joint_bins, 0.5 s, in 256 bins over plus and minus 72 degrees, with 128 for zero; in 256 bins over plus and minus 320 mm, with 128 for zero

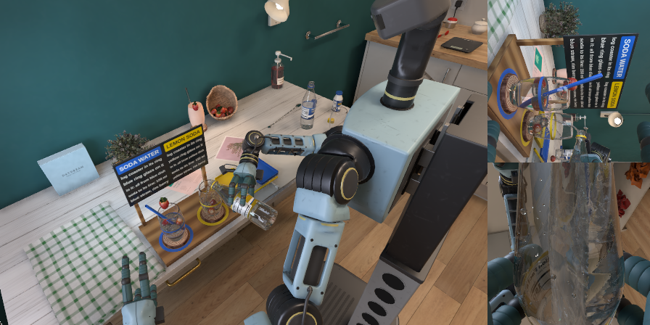R joints 31 -11 -49 74 -98 75 -66, 318 248 161, -47 82 -34, 10 -34 -94, 37, tips 18 -27 130, 19 27 130, -19 31 131, -19 -31 131. L joints -21 34 58 69 122 -90 85, 339 568 165, 86 -51 -7, 3 -8 100, 112, tips 19 66 131, 19 -66 131, -19 -66 131, -19 66 131. Torso joints 710. Base. Camera -102 639 823, 54 -54 -65, -73 -68 -4

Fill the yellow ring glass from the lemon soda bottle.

128 128 128 128 129 129 129 52 128 128 128 128 128 128 128 128 128 128 128 128 128 128 128 128 128 128 128 255 128 128 128 128 128 128 128 128 128 128 128 128 128 128 128 128
